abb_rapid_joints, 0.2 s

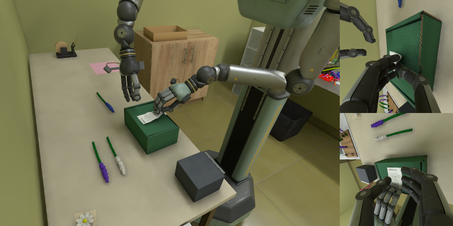R joints 88 31 -126 83 -27 18 -119, 578 -96 166, 3 50 -87, -4 -87 -50, 22, tips 0 -21 145, 23 19 146, 0 19 147, -23 19 146. L joints -7 0 -50 94 44 -31 -4, 494 -46 118, 81 -13 -57, -57 7 -82, 0, tips 0 6 145, 23 -2 145, 0 -8 147, -23 -5 146. Torso joints 922. Base. Camera 840 545 602, -46 -67 -59, -86 50 10
T_ROB_R: MoveAbsJ [88.0,30.9,-126.1,82.9,-26.9,17.9,-119.1], vmax, fine, tool0;
T_ROB_R: g_MoveTo 21.9;
T_ROB_R: Set_thumb [0.0,-20.5,145.0];
T_ROB_R: Set_index [23.0,19.1,146.4];
T_ROB_R: Set_middle [0.0,19.0,147.0];
T_ROB_R: Set_ring [-23.0,18.8,146.3];
T_ROB_L: MoveAbsJ [-7.1,-0.1,-50.2,94.3,43.5,-31.0,-3.7], vmax, fine, tool0;
T_ROB_L: g_MoveTo 0.0;
T_ROB_L: Set_thumb [0.0,6.3,144.9];
T_ROB_L: Set_index [23.0,-1.6,145.4];
T_ROB_L: Set_middle [0.0,-8.1,146.7];
T_ROB_L: Set_ring [-23.0,-5.0,145.9];
Set_torso [921.6];
Set_base [0.0,0.0,0.0];

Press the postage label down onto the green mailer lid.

T_ROB_R: MoveAbsJ [86.4,27.5,-124.8,82.1,-26.9,15.8,-117.1], vmax, fine, tool0;
T_ROB_R: g_MoveTo 22.1;
T_ROB_R: Set_thumb [0.0,-21.0,145.1];
T_ROB_R: Set_index [23.0,19.1,147.2];
T_ROB_R: Set_middle [0.0,18.9,147.0];
T_ROB_R: Set_ring [-23.0,18.7,146.3];
T_ROB_L: g_MoveTo 0.3;
T_ROB_L: Set_thumb [0.0,-1.5,141.9];
T_ROB_L: Set_index [23.0,1.2,144.4];
T_ROB_L: Set_middle [0.0,0.9,142.7];
T_ROB_L: Set_ring [-23.0,-1.2,145.0];
Set_base [0.0,0.1,0.0];
